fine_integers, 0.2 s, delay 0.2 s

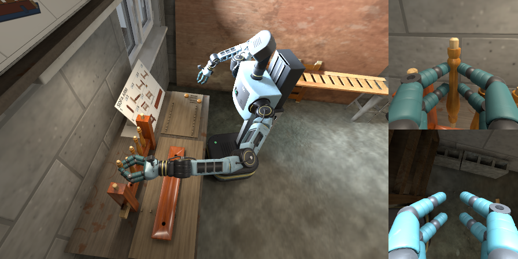R 270 -439 741, 45 0 -89, 0 -100 0, 19, tips 18 -18 131, 19 18 131, -19 17 131, -19 -17 131. L 755 467 1080, 99 -13 -2, -13 -99 0, 7, tips 18 12 130, 19 -11 130, -19 -13 131, -19 13 131. Base. Camera 573 805 1742, -14 -59 -80, -99 16 5
26978,-43868,74127,-30570,38,-7198,1916,1831,-1784,13148,1857,1752,13132,-1857,1730,13115,-1857,-1742,13094,75481,46693,107960,21712,-1477,21362,674,1837,1196,13005,1857,-1098,13036,-1857,-1264,13063,-1857,1343,13094,0,0,0

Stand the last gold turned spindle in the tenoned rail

26983,-43872,74120,-30561,44,-7196,1913,1829,-1757,13185,1857,1783,13141,-1857,1723,13120,-1857,-1814,13065,75634,47057,104711,21543,-1433,21521,0,1848,-102,12415,1857,1031,11854,-1857,1080,11901,-1857,-1112,11849,-6,-7,1
